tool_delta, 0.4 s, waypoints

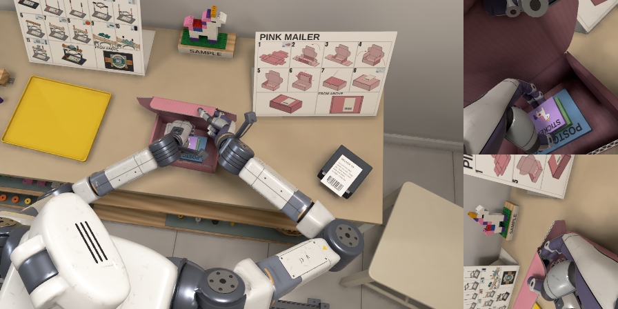R -75 1116 549, -74 16 65, 48 80 36, 23, tips 19 27 124, 23 65 125, 6 66 125, -10 41 62, -21 39 56. L -145 1290 529, 1 100 3, -20 3 -98, 49, tips 15 -12 124, 24 -76 125, 6 -75 125, -10 -43 56, -22 -42 51. Base. Camera 1330, 0 94 35, 100 0 0

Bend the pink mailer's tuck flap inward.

R491509502508520469501t496500500i501501500m500501500r500499502l500500501 L499501507499500500486t502479497i499509498m500510498r500501500l501501501
